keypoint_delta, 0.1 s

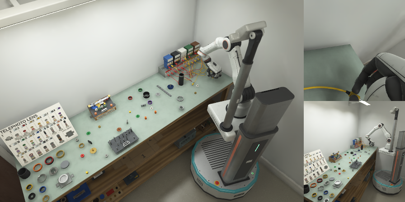R 501 1262 1485, -6 100 -4, 91 3 -42, 0, tips 25 54 154, 27 79 156, 9 64 89, -14 61 79, -31 60 72. Base. Camera 2110, -5 72 69, 100 7 0

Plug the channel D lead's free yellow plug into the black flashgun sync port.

R484503501490500503491500488t501509496i501491496m500500500r500500500l501500500 B500500500
